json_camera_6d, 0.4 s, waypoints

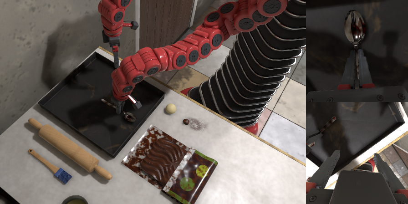R -153 -186 1200, -5 55 84, -18 -83 53, 80. L -141 33 1240, -15 47 87, -58 67 -47, 6. Camera 1083, 5 -55 -83
{"right": {"position": [-0.153, -0.186, 1.200], "rotation": [-0.982, 0.129, -0.137, -0.182, -0.829, 0.530], "gripper": 0.080}, "left": {"position": [-0.141, 0.033, 1.240], "rotation": [0.802, 0.573, -0.170, -0.578, 0.670, -0.467], "gripper": 0.006}}

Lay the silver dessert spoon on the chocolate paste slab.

{"right": {"position": [-0.153, -0.186, 1.200], "rotation": [-0.982, 0.128, -0.137, -0.182, -0.829, 0.529], "gripper": 0.080}, "left": {"position": [-0.121, 0.015, 1.178], "rotation": [0.800, 0.576, -0.166, -0.578, 0.667, -0.469], "gripper": 0.000}}
